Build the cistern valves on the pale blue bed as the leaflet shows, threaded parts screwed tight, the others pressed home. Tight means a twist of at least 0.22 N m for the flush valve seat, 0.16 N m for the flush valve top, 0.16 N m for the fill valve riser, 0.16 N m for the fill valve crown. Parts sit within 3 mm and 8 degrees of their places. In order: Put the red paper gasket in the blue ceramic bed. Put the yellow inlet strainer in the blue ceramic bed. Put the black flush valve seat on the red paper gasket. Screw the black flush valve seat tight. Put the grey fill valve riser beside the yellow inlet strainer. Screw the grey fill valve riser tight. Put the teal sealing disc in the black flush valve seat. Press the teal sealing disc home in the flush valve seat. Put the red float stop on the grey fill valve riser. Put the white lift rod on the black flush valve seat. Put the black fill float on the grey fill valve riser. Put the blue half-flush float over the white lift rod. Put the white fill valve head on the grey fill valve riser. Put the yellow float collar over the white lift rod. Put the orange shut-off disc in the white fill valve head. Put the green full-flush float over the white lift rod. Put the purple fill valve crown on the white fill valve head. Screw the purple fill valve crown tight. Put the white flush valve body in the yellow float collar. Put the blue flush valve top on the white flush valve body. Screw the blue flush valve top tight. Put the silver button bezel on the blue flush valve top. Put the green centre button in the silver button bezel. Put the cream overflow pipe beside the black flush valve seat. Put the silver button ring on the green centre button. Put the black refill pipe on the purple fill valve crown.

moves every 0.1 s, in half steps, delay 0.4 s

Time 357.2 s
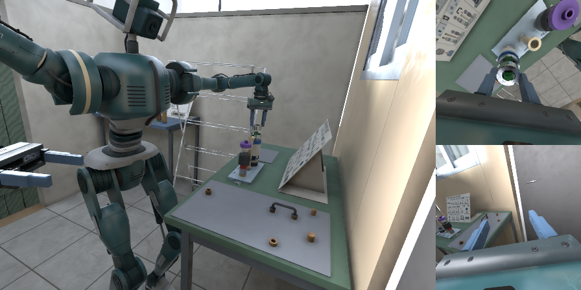C518 R436550344600504501501500400080e367475351 L551564519499600501401499484044e499519572

L500508500
L500504500
hold
hold
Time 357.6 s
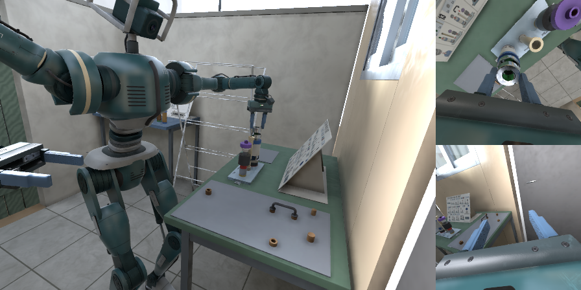C518 R436550344600504501501500400080e367475351 L551567519499600501401499484044e499519571

Re500498500 L500516500e500508500
L500530500
L500530500
L500520500
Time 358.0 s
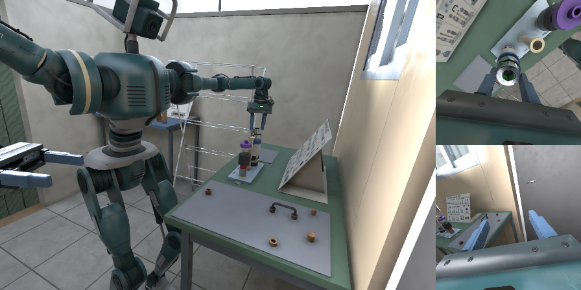C518 R436550344600504501501500400080e367475351 L551568519499600501401499484044e499519572

L500510500
hold
hold
L500502500
